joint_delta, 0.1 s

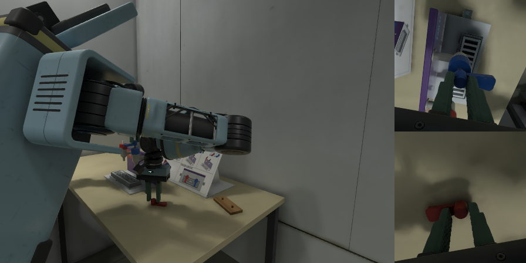R joints 102 52 -97 132 68 -82 -110, 355 -198 26, 0 1 -100, -21 98 1, 25. L joints 124 8 -86 90 95 -95 -34, 476 -26 209, 0 0 -100, -90 43 0, 18. Torso joints 379. Base. Camera -263 -608 376, 92 36 -14, 37 -93 1

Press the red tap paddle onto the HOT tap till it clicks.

R500500500500500500500475 L500500500500500500500483
